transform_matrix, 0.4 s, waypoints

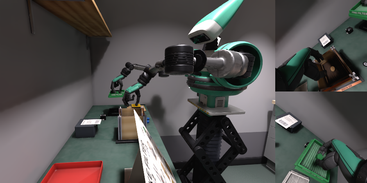R 553 -338 214, -2 -1 -100, 100 2 -2, 18, tips 16 30 124, 23 63 125, 6 64 125, -11 42 56, -22 42 51. L 447 -32 200, 0 0 -100, -100 0 0, 35, tips 15 -22 124, 24 -72 126, 6 -72 125, -10 -40 66, -21 -39 59. Base. Camera 473 798 450, -7 -98 -21, -100 7 0
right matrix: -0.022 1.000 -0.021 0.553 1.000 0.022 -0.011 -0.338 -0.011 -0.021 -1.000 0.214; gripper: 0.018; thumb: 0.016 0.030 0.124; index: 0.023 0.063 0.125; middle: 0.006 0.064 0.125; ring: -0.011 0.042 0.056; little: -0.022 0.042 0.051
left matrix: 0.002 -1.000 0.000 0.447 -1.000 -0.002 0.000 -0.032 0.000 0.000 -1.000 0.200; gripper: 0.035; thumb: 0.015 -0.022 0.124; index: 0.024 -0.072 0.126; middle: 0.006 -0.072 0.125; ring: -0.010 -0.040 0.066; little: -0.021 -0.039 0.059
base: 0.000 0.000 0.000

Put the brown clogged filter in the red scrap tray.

right matrix: -0.012 1.000 -0.006 0.576 1.000 0.012 -0.009 -0.411 -0.009 -0.006 -1.000 0.148; gripper: 0.004; thumb: 0.016 0.044 0.120; index: 0.022 0.057 0.124; middle: 0.005 0.056 0.122; ring: -0.011 0.043 0.056
left matrix: 0.005 -1.000 0.004 0.447 -1.000 -0.005 -0.002 -0.031 0.002 -0.004 -1.000 0.199; index: 0.024 -0.073 0.125; middle: 0.006 -0.073 0.126; little: -0.021 -0.039 0.060
